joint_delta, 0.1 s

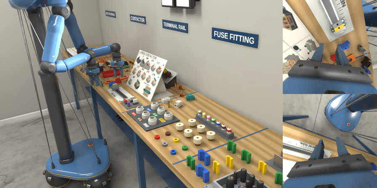R joints -32 -32 129 0 -97 -16, 216 -132 951, 0 0 -100, -74 67 0, 41. L joints -38 10 94 0 -103 103, 408 -38 959, 0 0 -100, -91 42 0, 41. Torso joints 833. Base. Camera 251 -2064 1623, 14 91 -38, 98 -19 -8

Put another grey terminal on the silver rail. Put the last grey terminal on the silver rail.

L526494511499497383500 B500500500
